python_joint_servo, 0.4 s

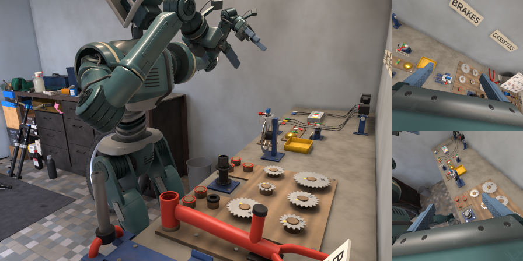R joints 72 41 -34 115 -75 84 1, 401 -74 430, 12 77 -62, 96 -25 -12, 110. L joints -51 81 102 125 -81 85 42, 365 391 474, 78 -15 -61, 6 -95 31, 110. Torso joints 437. Base. Camera 777 -834 469, -50 82 -28, 86 51 -3
right.servo_j([1.256, 0.716, -0.591, 2.009, -1.310, 1.475, 0.021])
right.gripper.move(0.110)
left.servo_j([-0.895, 1.416, 1.783, 2.186, -1.414, 1.475, 0.739])
left.gripper.move(0.110)
torso.move(0.437)
base.move(0.000, 0.000, 0.000)

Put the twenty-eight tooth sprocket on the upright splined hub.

right.servo_j([1.257, 0.714, -0.598, 2.009, -1.318, 1.473, 0.030])
right.gripper.move(0.107)
left.servo_j([-0.899, 1.389, 1.763, 2.198, -1.418, 1.430, 0.721])
